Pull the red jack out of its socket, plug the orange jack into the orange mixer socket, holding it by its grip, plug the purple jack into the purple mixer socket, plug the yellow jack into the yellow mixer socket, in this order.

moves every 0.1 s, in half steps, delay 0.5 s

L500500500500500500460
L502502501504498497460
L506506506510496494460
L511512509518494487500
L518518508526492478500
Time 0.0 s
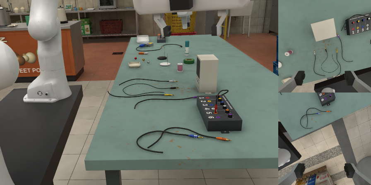C521 R520520375510599510590495456080e401459408 L544537522508599491472494404080e425458550

L524518497531494465460
L526516478532496454476
L520514452524502449500
L508518427513510448500
L493522414501514453500
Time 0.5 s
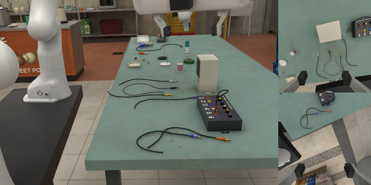C521 R520520375510599509590495456080e401459408 L546539524518598505477509403048e425458549

L482526408490514460500
L477530414481512469500
L475534422474508477500
L478536436470502484500
L484534446468498487500
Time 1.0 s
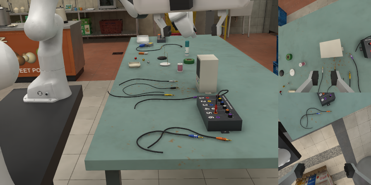C521 R520520375510599510590495456080e401459408 L550544509559579519485534407024e424458545

L496532454465494490500
L504530459461490492500
L509532459458486497500
L512534461454482500500
L516536459448478503500
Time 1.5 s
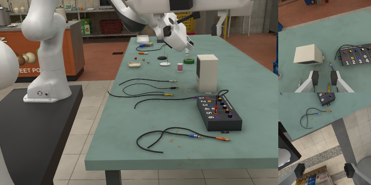C521 R520520375510599509590495456080e401459408 L543553488576565498489510401024e428461541

L516540454443476508500
L511544447438474514500
L505544441433472518500
L500538438428468522500
L496530436425466527500
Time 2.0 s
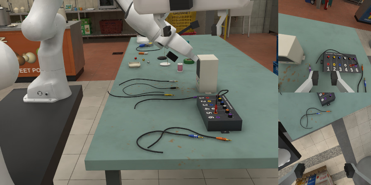C521 R520520375510599509590495456080e401459408 L547562477578560483507466406024e438467539

L493522439429464529500
L492514443431462530500
L493504446432458531500
L499500452436454533500
L501498457438452534500
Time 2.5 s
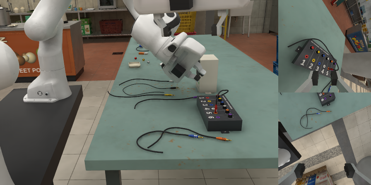C521 R520520375510599509590495456080e401459408 L547572462574559468538424447024e452479541

L501498464440448533500
L502502471445444534500
L501506473449442534500
L499514481455440532500
L495520488458440531500
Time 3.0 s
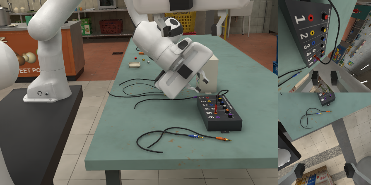C521 R520520375510599510590495456080e401459408 L546574447571559461570431521024e460489546

L493522492466444529500
L491524495474452527500
L490518497483466518500
L493512501490480510500e504510502
L497506501494490506500
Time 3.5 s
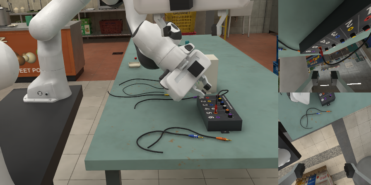C521 R520520375510599509590495456080e401459408 L546576441570566472553479582024e464495546

hold
hold
hold
hold
L500504500
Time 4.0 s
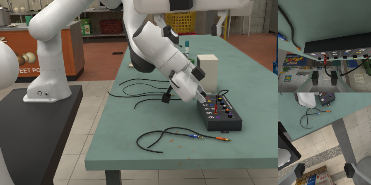C521 R520520375510599509590495456080e401459408 L545581441565573481528500596024e465498545

L500510500
L503520499
L508526498
L517530498
L523528495
L527518492
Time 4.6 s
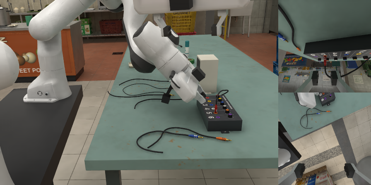C521 R520520375510599509590495456080e401459408 L545581441565573481528500596024e465498545

L525508491
L521502495
L513502498
L505500498
hold
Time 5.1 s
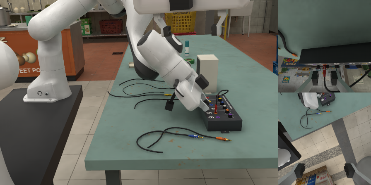C521 R520520375510599509590495456080e401459408 L549589440565574481528500596024e468505542

hold
L500500500500500500476
hold
hold
hold
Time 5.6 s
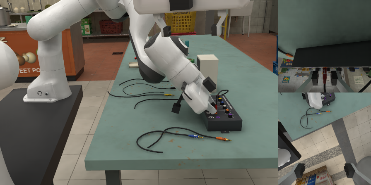C521 R520520375510599509590495456080e401459408 L553589439565573481528500596024e468508541

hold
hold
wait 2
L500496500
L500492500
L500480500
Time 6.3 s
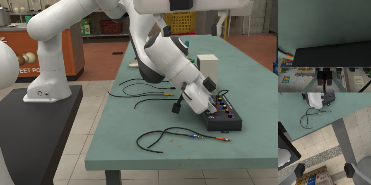C521 R520520375510599509590495456080e401459408 L553589439565573481528500596007e468508541

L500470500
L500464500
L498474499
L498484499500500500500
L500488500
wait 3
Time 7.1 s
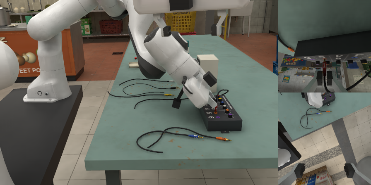C521 R520520375510599510590495456080e401459408 L553583439565573481528500596008e467504542

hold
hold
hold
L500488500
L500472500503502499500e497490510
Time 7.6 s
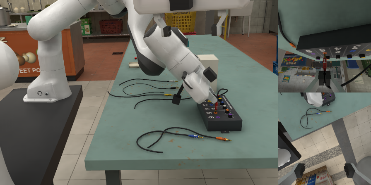C521 R520520375510599510590495456080e401459408 L553581438565573481528500596003e467503542

L500444500508512498500
L498424504516522495500
L490396506528536490500
L478380511539550487500e465432531
L456378521547560485500e453422543
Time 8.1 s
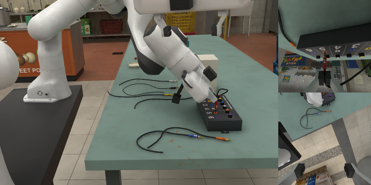C521 R520520375510599510590495456080e401459408 L553578439566573481529499596003e467502543

L435388530551568482500e438414550
L415408538553570479500e425414552
L402432544554570477500e416418549
L395462545554568477500e411428542
L393484544554568477500e412440536
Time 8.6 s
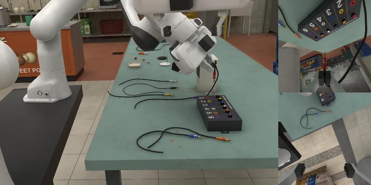C521 R520520375510599510590495456080e401459408 L548550442565572477561468572003e458485550

L394496542554568477500e417454539
L394500542552570476500e429472554
L394502542550570475500e447492576
L400500541551568473500e461510588
L416502531550568471500e472516576
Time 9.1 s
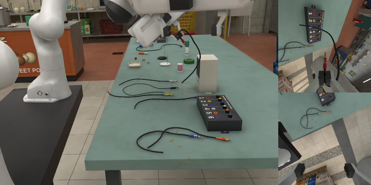C521 R520520374510599510590495456080e401459408 L521534453564571470573432495002e434464563

L437512520550568471500
L468534505549568470500
L493558492547566469500
L513580480543560471500e522478414
L525588475538554473500e539488405
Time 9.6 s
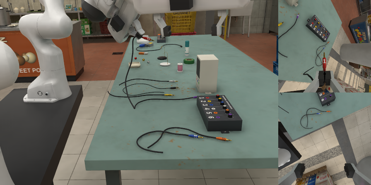C521 R520520375510599510590495456080e401459408 L493534464561570463525439425002e420462582

L531594474532548474500e585530453
L538612473528540479500e620570489
L537626470519528486500e627590490
L535628467511516492500e615600486
L532620472504506497500e596600484
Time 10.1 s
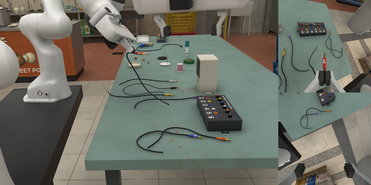C521 R520520374511599509590495456080e401459408 L492551461558570458460479411002e425460569

L527608476e575594484
L518584480e552576485
L511562488e533554491
L506538494e519536495
L502520496e510518499
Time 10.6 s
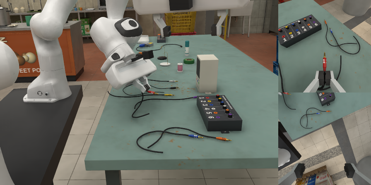C521 R520520375511599509590495456080e401459408 L502583453556569455438500422002e456484565

L501506498500500500500e504508500
hold
hold
hold
L500500500500500500521
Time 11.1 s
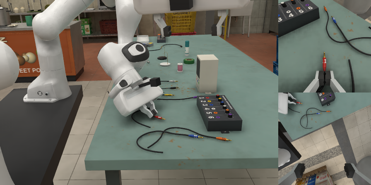C521 R520520375510599509590495456080e401459408 L506599450556569455438500422002e464497562

hold
hold
hold
hold
hold
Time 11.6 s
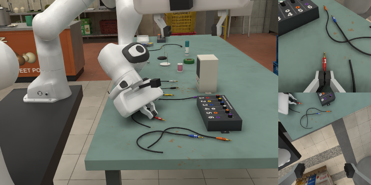C521 R520520375510599509590495456080e401459408 L506599450556569455438500422002e465497562

hold
hold
hold
hold
hold
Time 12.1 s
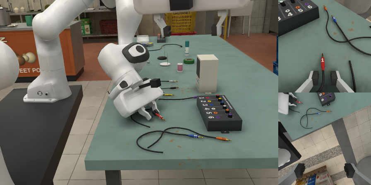C521 R520520375510599510590495456080e401459408 L506599450556569455438500422023e465497562

hold
hold
hold
hold
hold
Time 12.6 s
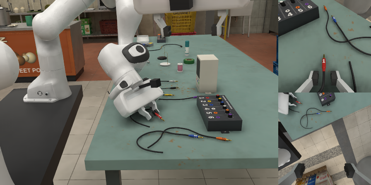C521 R520520375510599509590495456080e401459408 L506599450556569455438500422023e465497562

hold
hold
hold
hold
hold
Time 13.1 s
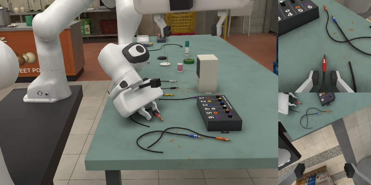C521 R520520375510599509590495456080e401459408 L506599450556569455438500422023e465497562

L496492503
L493482505
L492466507
L489456508
L496452503500498500500
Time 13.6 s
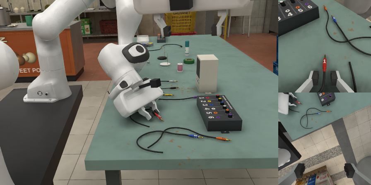C521 R520520375510599509590495456080e401459408 L506599450556569455438500422023e465497562

L508458493501494503500
L528474479501490503500e499494481
L544488462502484501500e513514468
L563500444503474504500e524530449
L579500432504468505500e528542433
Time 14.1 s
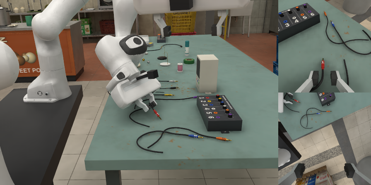C521 R520520375510599510590495456080e401459408 L504589452557569455438500421023e460489563

L587500425503466506500e528552424
L591500422502464505500e525560418
L591500422503464504500e518568409
L587500425501466503500e509572405
L575502434501470503500e500570409
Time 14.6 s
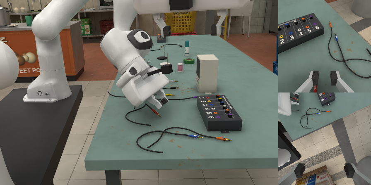C521 R520520375510599509590495456080e401459408 L518586439561572469455500411023e463493552

L560506446501476503500
L541516463500482500500
L525524480499490497500
L511524492499496497500
L505516498
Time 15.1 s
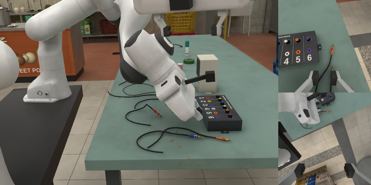C521 R520520375510599509590495456080e401459408 L543586417563577492488500401023e467512528

hold
L500504500
hold
hold
L503504504499500497500
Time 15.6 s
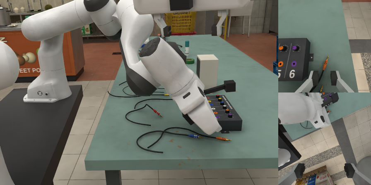C521 R520520374510599509590495456080e401459408 L548590413563578497495500400023e465521517

L503506506500498496500
L506512506500498496500
L506516501500500496500
L507522499
L509524496
L507522495
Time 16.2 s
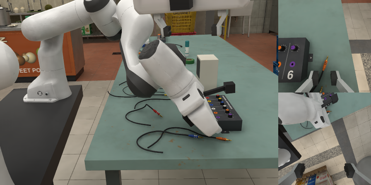C521 R520520375510599509590495456080e401459408 L549592414565576497495500400023e465521518

L508520498
L505512498
L501508498
L501502498
hold
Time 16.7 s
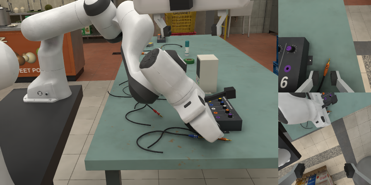C521 R520520375510599509590495456080e401459408 L550597414566575497495500400023e464526515

hold
L500500500500500500476
hold
hold
hold
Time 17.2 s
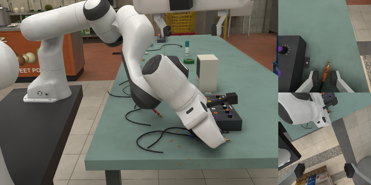C521 R520520375510599509590495456080e401459408 L552599413566575497495500400023e464528514

hold
hold
hold
hold
hold
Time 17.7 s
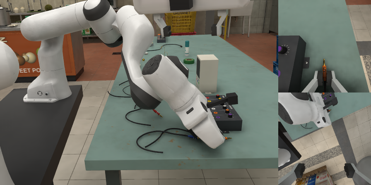C521 R520520375510599509590495456080e401459408 L551599413566575497495500400006e464528514

L499490502
L499476502498500499500
L503452504494494499500e505476516
L502436505487486502500
L503414511477476501500
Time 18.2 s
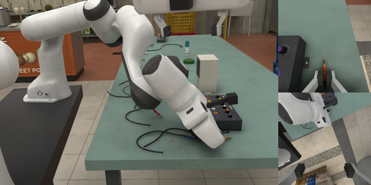C521 R520520375510599509590495456080e401459408 L551599413566575497495500400006e464528514

L500404516465466501500
L503414524455454503500e506450542
L503432527446448502500
L503458527443446503500
L502476526443446503500
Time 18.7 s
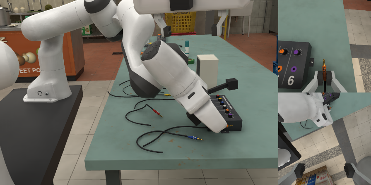C521 R520520375510599510590495456080e401459408 L552584415567574496506489401006e465519519

L502494526443444503500e507490533
L502500526443446505500e508498534
L500504525442448507500e508498534
L502504526442448507500e507498533
L501504523442446507500e506500531
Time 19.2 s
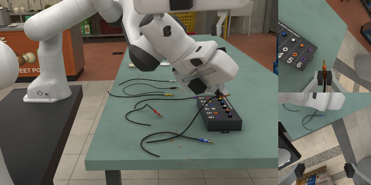C521 R520520375510599510590495456080e401459408 L552568421568572491550445432006e466508530

L501502523442446507500e506502531
L499504522441448508500e505504532
L501504523440450510500e507506533
L502504522441450511500e505510532
L502502522441450511500e506512531
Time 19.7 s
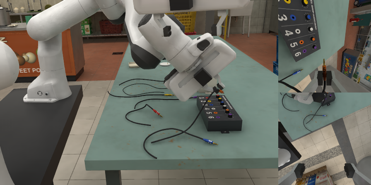C521 R520520375510599510590495456080e401459408 L552569429570570487571430504006e468507539

L501504519441450511500e506514531
L501510519444454510500e506520531
L501520514454462509500
L502530513464472507500
L501540507477482505500
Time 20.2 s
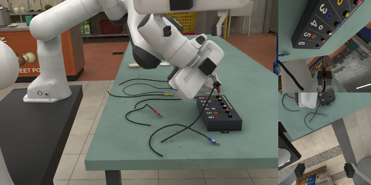C521 R520520375510599510590495456080e401459408 L552569435571568482556460572006e470509548

L500544504489490503500
L500532500
L500520500500500500500
hold
L500502500
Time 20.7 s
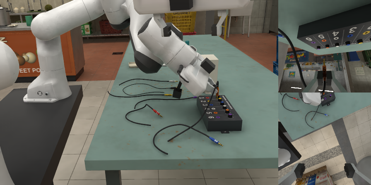C521 R520520375510599510590495456080e401459408 L553576439572566479529498596006e471515554

hold
hold
hold
hold
hold
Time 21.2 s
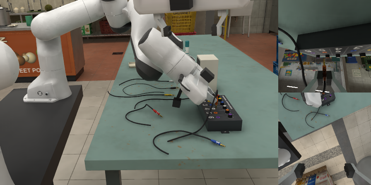C521 R520520375510599509590495456080e401459408 L553581439572566479528500596006e472518553

hold
hold
hold
hold
hold
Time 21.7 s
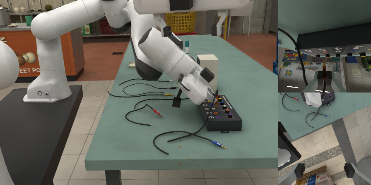C521 R520520375510599509590495456080e401459408 L553581439572566479528500596006e472518553

hold
hold
L500502500
L500502500503500499500
L500504500504500497500
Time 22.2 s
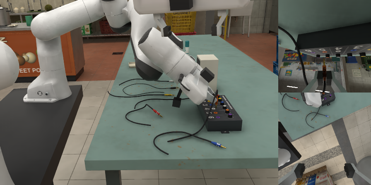C521 R520520375510599509590495456080e401459408 L553581439572566479528500596006e472518553

L500506500504500497500
L501512503
L501512503501500498500
L500514500
L498512499
